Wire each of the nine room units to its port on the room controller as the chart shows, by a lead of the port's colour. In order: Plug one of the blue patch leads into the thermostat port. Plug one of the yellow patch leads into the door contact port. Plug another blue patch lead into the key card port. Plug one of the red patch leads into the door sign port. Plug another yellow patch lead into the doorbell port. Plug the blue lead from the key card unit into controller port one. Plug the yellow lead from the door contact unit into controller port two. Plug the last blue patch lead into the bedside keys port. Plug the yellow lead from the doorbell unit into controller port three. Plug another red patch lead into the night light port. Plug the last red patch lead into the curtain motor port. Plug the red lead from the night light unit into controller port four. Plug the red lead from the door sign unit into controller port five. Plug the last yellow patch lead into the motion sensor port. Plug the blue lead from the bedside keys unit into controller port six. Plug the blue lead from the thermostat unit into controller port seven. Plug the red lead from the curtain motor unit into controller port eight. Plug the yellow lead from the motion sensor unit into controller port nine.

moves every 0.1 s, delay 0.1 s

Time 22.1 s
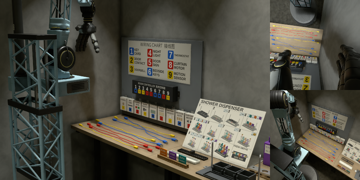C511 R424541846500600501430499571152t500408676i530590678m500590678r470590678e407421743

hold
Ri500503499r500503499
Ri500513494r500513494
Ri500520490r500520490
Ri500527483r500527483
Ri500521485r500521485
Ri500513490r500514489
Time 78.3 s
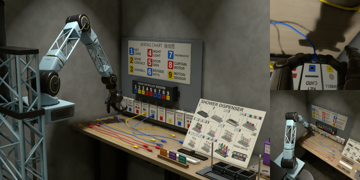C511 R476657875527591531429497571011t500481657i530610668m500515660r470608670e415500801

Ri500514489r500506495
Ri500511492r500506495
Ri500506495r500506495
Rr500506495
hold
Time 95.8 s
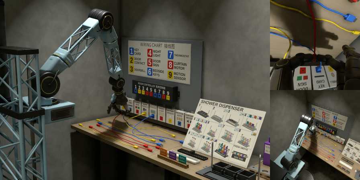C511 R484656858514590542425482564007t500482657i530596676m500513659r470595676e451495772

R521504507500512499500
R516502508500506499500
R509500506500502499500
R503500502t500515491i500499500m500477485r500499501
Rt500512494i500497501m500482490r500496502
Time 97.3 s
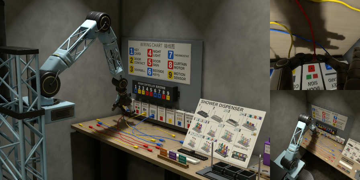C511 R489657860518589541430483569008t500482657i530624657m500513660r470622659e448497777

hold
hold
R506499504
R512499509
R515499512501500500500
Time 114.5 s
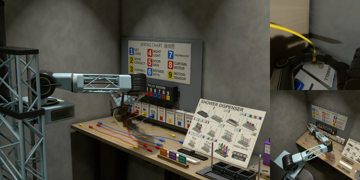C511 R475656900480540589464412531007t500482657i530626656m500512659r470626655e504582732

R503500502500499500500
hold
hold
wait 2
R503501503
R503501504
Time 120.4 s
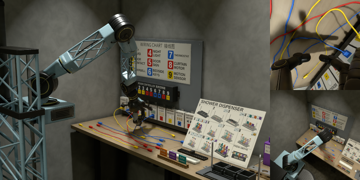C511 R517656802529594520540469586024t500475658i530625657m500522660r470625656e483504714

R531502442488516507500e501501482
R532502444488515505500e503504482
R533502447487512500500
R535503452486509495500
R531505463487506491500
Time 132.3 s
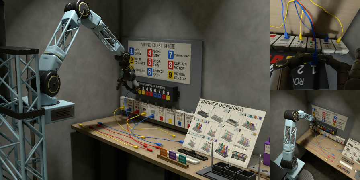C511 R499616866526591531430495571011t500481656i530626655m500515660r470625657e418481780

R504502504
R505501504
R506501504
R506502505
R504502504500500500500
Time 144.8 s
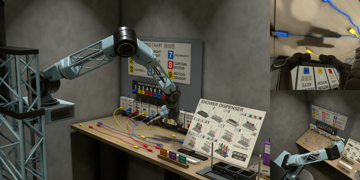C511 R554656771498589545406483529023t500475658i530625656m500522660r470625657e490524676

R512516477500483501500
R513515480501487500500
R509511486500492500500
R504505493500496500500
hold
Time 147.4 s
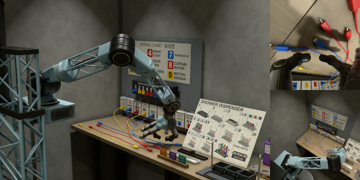C511 R544664748488589543402483509023t500475658i530625656m500522660r470625657e485528658

hold
hold
hold
R501499508500502500500
R504498519500505500500
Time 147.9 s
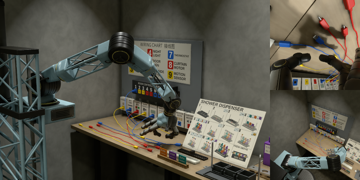C511 R544662749488589543402483509023t500475658i530625656m500522660r470625657e486527659

R508497532500509500500
R511497543499513500500
R513496554499516500500
R514495561500517499500
R514494561500518499500
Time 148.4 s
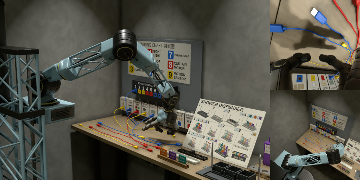C511 R550660774498589545407482533023t500475658i530625656m500522660r470625657e491523679

R514494560500518499500
R512497556500516499500
R511501548500513499500
R507507530500509499500
R503513513
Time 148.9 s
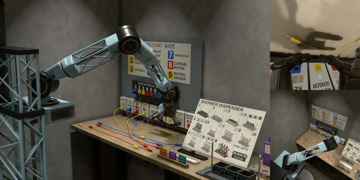C511 R556659800509589544418482555023t500475658i530625656m500522660r470625657e493520706

R501511502
hold
hold
hold
R502507496
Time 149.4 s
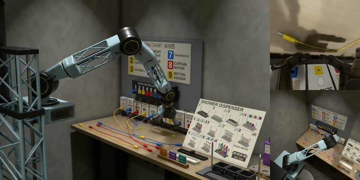C511 R557663801511589544419482556023t500475658i530625656m500522660r470625657e494522707

R503514493
R503518493
R501516495
R496512495
R491509492
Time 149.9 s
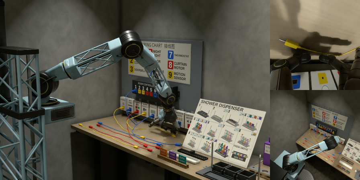C511 R558670799511589544419482556023t500475658i530625656m500522660r470625657e496527706

R485504488
R480502484
R477502482
R477501481
R478501481
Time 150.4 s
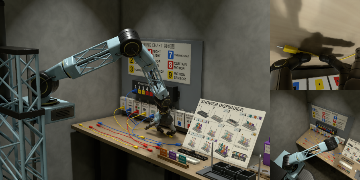C511 R548671790511589544419483556023t500476657i530625656m500522660r470625657e494522700

R478501482
R478501482t500499502
R478499483
R484491487
R490483492
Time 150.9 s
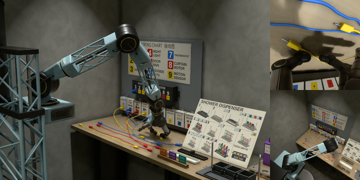C511 R538671782511589544419483556023t500476658i530625656m500522660r470625657e490516694

R496478497
R500479500t500500499
R501488501e494490504
Re497495505
R500500501
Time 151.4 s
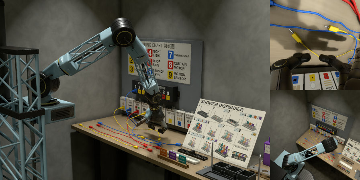C511 R537662781511589544419482556023t500475658i530625656m500522660r470625657e486509693

hold
R500499500499501500500
R500500500498503501500
R500500499497506502500
R500500498496510503500
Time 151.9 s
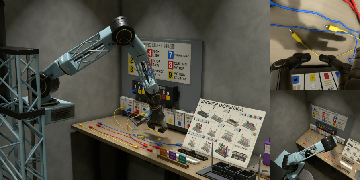C511 R537662781511590542421482559023t500475658i530625656m500522660r470625657e485508697

R500500498494514504500
R500500497492517506500
R502499496491519507500
R502499496492520508500
R502499497492521509500
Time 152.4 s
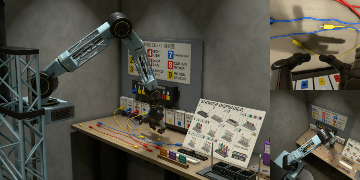C511 R537662779512595528444483581024t500475658i530625656m500522660r470625657e480500718

R501500496493521510500
R501500497493520510500
R501500496494520510500
R502500496496520509500
R501500495497521509500
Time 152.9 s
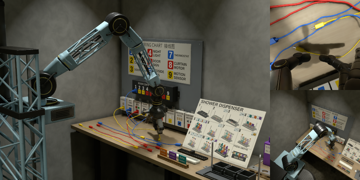C511 R537663777502599515481486597024t500475658i530625656m500522660r470625657e477501733

R501500495497521508500
R501500497498521507500
R501500496499522505500
R502500495500523503500
R501500495500523502500
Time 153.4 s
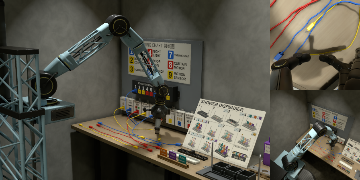C511 R538663774495599514527488595024t500475658i530625656m500522660r470625657e477502737

R501500495499522501500
R501500495498522499500
R501500496497522497500
R501500496497522496500
R501500496495522495500
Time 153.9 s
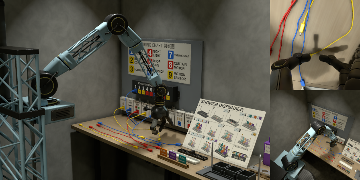C511 R539663772502599512561489579024t500475658i530625656m500522660r470625657e473500744

R501500495494521494500
R501499497492520494500e481499537
R501500495491520494500e481502539
R501500496490520494500e479506543
R500500497489520494500e479511545
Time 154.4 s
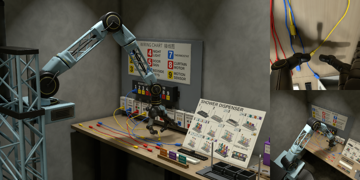C511 R540663769513599497586490550024t500475658i530625656m500522660r470625657e464500762

R501500497488519495500e479516547
R502500496487519496500
R502500496487520497500
R501500497487519498500
R501500496488517499500
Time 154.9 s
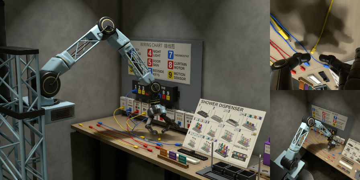C511 R540663766514595473598490517024t500475658i530625656m500522660r470625657e454511786

R501500497490515499500
R500500498492511499500
R500500499495507500500
R500500500497503500500
hold
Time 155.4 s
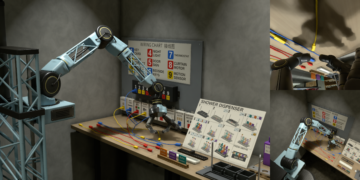C511 R540663765507590458599490497024t500475658i530625656m500522660r470625657e452521795

R500500500
hold
R500501500
R500508502
R500515505
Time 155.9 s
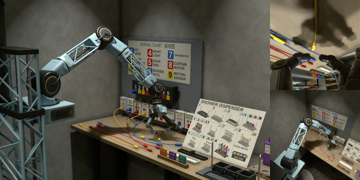C511 R540664765508590457599490497024t500475658i530625656m500522660r470625657e452522796

R500518505
R500517503
R500514501
R500511500
R500506500
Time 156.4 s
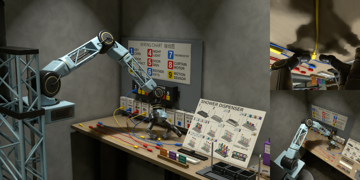C511 R541672767507590457600490497024t500475658i530625656m500522660r470625657e454528797

hold
hold
R500501500500501500500t500503500m500497500
Rt500505500m500495500
R500502500m500495500
Rm500495500
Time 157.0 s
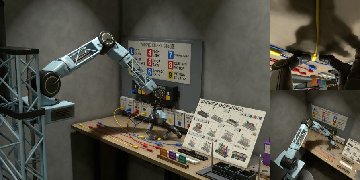C511 R540673767507590457600491497017t500478657i530625656m500519660r470625657e454529797

Rt500503501m500495500
Rm500495500
Rt500503501m500498500
R500500499t500500499i500499501m500497498r500499501
R500493499t500505497i500494505m500488493r500494505
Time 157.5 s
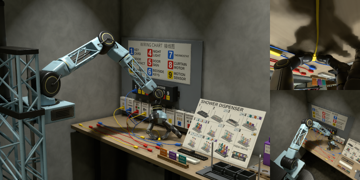C511 R540673767507590457600491497010t500481658i530625657m500514661r470625657e454528797

R500484500500499500500t500511493i500493506m500479486r500493506
R498474503501497500500t500512493i500492506m500481488r500492506
R495470505501494499500t500510495i500492506m500485492r500492506
R490470510502488499500t500508497i500492506m500489495r500492506
R484473515503482499500i500492505r500492505
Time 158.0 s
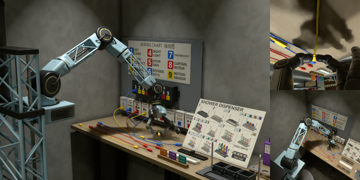C511 R539662768511591459599490503007t500482657i530614665m500512659r470614665e448516795

R482476518504479499500t500508496i500492505m500487493r500492505
R481478520505478499500t500510495i500492505m500484491r500492505
R481479520505478499500t500512493i500492505m500481489r500492505
R480479519505478500500t500513492i500492504m500479487r500492504
R480479519505477501500t500515491i500492504m500476485r500493503
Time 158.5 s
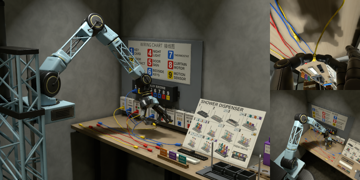C511 R530649779526593474590486541007t500482657i530602673m500512659r470602673e435496786

R481479519505477501500t500516490i500494503m500474483r500495502
R481478519505478501500r500497502
R481478520505478501500r500498501
R481479520505478502500
R481480520505478503500
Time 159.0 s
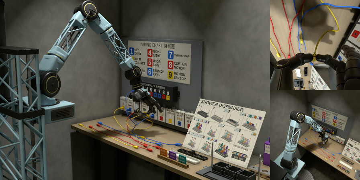C511 R519638790532594495566482573006t500482657i530595676m500512659r470595676e430479769

R481480520505477503500
R482479521505477503500
R482480522504477503500
R482481523504477503500
R481482524504477503500
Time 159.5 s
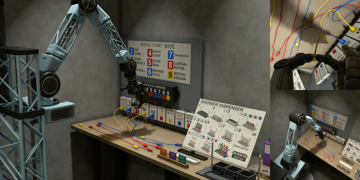C511 R509627802527595514530478593006t500482657i530595676m500512659r470595676e432470748

R482482524504477502500
R482484526503477502500
R483485528503477501500
R484487529504477500500
R485490531505477498500
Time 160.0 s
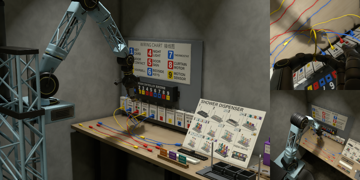C511 R499618816517595528489474596006t500482657i530595676m500512659r470595676e436468736

R486494534505478496500
R487498536506479495500
R489501538508480493500
R492503537509481493500
R493503535509482493500
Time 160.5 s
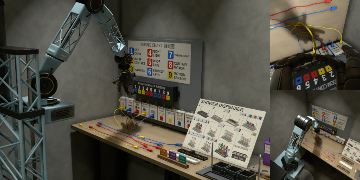C511 R492616835513589543450469581006t500482657i530595676m500512659r470595676e445472733

R496502531508485495500
R501502524506490497500
R506502517503495499500
R506501509
R502500503501500500500t500514492i500498501m500479487r500498501
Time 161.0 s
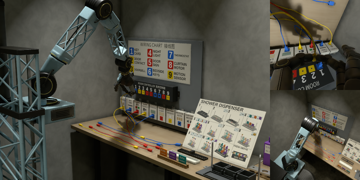C511 R492616848510584553433466566006t500482657i530595676m500512659r470595676e455479733

Rt500511494i500495502m500484491r500495502
R500500499501500500500t500507496m500489495
Ri500499500r500499500
Ri500502499r500502499
R500500500
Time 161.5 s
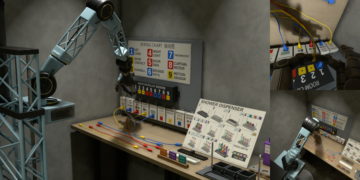C511 R492616848510584554433466566007t500482657i530592677m500512660r470592677e455479732

Ri500508497m500488494r500508497
Ri500517491r500517491
Ri500517491r500517491
Ri500516490r500516490
Ri500516489r500516489
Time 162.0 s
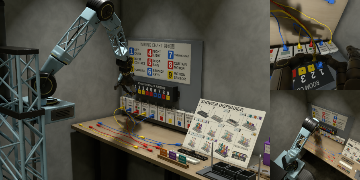C511 R492616848510584554433466566007t500482657i530611668m500512660r470611667e455479732

Ri500515488r500514489
Rr500510491
hold
Ri500505496
hold
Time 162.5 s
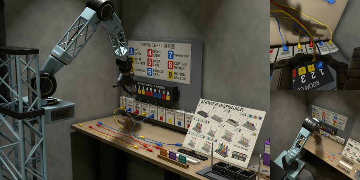C511 R492616848510584554433466566007t500482657i530624657m500512660r470625656e455479732

hold
R506500504
R512499509500501500500
R516499512
R516499512499501500500
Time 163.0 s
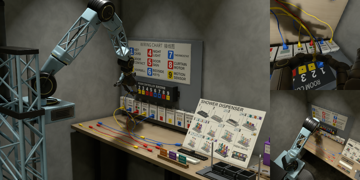C511 R496616851510584553434466566007t500482657i530627654m500512660r470626655e457481734

R516499512
R515499512500501500500
R512500509
R508500506500501500500
R504500504501502499500
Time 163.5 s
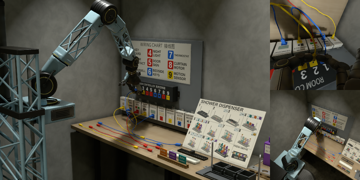C511 R503616857510584553435466568007t500482657i530627654m500512660r470626655e460484738

R502500503502502498500
R501499501500501500500
R502499501498500502500
R503499502498498501500
R503500502500497500500
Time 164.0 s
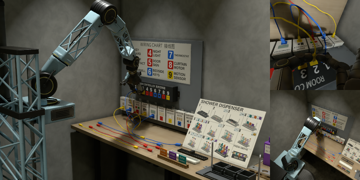C511 R504616858510585552435466568007t500482657i530627654m500512660r470626655e460484739

R503500502501499499500
R503501502
hold
hold
R501500501
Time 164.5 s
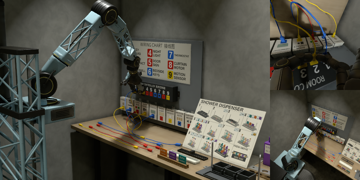C511 R505616858511584553434466567007t500482657i530627654m500512660r470626655e461485739

hold
hold
hold
R501501502
hold
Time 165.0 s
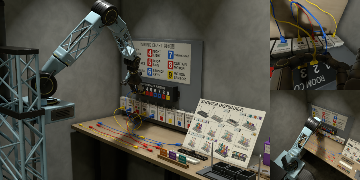C511 R505616858511584553434466567007t500482657i530627654m500512660r470626655e461485739

R502501502
R503501503
R503502504
R504502504
R504501504
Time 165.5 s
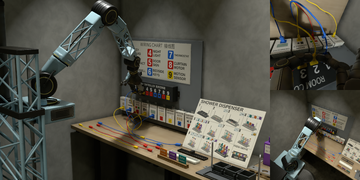C511 R505616858511584553434466568007t500482657i530627654m500512660r470626655e461486740

R505501504
R506501505
R506502505500500500500
R505502505
R504501505
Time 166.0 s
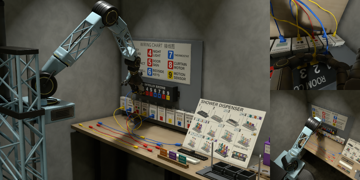C511 R506616859511584553435466568007t500482656i530627654m500512659r470626655e461486740

R505501505
R505501504
R503500503
R502500501
R502500501
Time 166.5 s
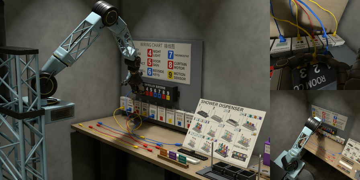C511 R506616859511584553435466568007t500482657i530627654m500512660r470626655e461486740

R501500500
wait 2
Rt500506497i500499501m500491496r500500501
Rt500502499m500497499
Rt500499500i500500499m500499500r500499500
R501500501i500501499m500501500
Rt500499500i500501499r500499500
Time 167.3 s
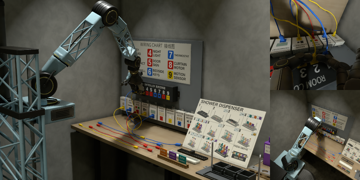C511 R506616859511584553435466568009t500481657i530626655m500513660r470625657e461486740

Rt500499500m500501500r500498501
Rt500497500m500503500r500504495
Rt500492501i500499501m500509499
Rt500492502i500498502m500508500
Rt500496501m500505500r500507493
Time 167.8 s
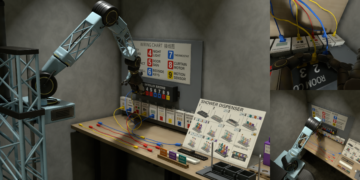C511 R506616860511584553434466567020t500476657i530627654m500519660r470620661e462486740

Rt500501500i500498502r500507493
Rr500504496
Rt500502500r500503497
hold
Rr500499500
Rr500503497
Rr500505496
